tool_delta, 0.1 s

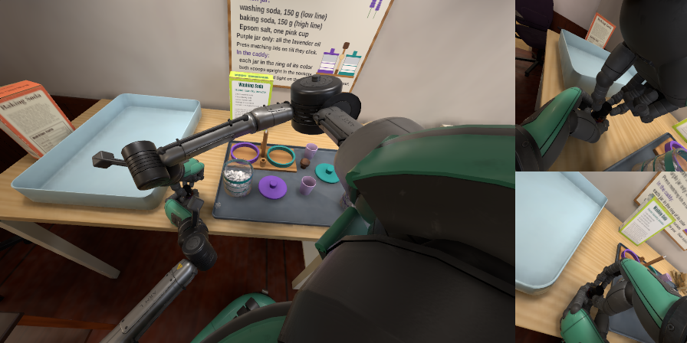R -167 420 311, -1 100 0, 13 1 99, 18, tips 15 29 124, 25 61 126, 7 63 126, -10 43 56, -22 42 51. L -164 464 328, 13 39 91, 99 -1 -13, 0, tips 17 -37 122, 17 -52 122, 6 -46 60, -10 -43 55, -22 -42 51. Base. Head -42 42. Camera 495, 6 73 68, 100 -8 0

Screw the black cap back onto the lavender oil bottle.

R500500500500500500509t500495500i500506499m500506499r500500500l501499501 L499500502500500500500t497472486i503515493m500501502r500500500l500500500 B500500500
